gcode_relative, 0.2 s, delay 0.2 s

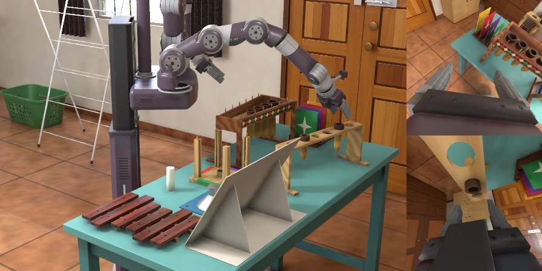R 698 -180 233, 54 36 -76, -56 83 0, 61. L 267 297 259, 75 -10 -65, -9 -99 4, 94. Base. Camera 72 -2467 926, 4 95 -32, 100 -4 0

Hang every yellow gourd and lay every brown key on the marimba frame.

T1 G91 G1 X0.0 Y1.9 Z-19.0 A0.0 B-0.2 C0.2 S51.1
